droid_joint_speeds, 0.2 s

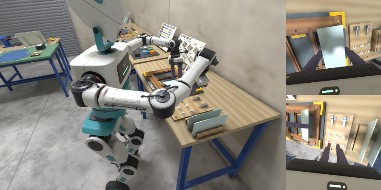R joints 87 10 -72 69 -82 93 35, 491 46 149, -15 33 -93, 40 -84 -36, 24. L joints 85 75 -84 112 -83 78 62, 433 305 78, 12 -25 -96, 42 -86 28, 98. Torso joints 333. Base. Camera 379 -660 629, -18 79 -58, 98 17 -7

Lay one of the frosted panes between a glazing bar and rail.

[0.21, 0.30, -0.31, 0.11, -0.34, 0.31, -0.20, 0.81, 0.08, -0.47, -0.19, -0.10, -0.46, 0.63, 0.41, 0.31, 0.000, 0.000, 0.000, 0.00]
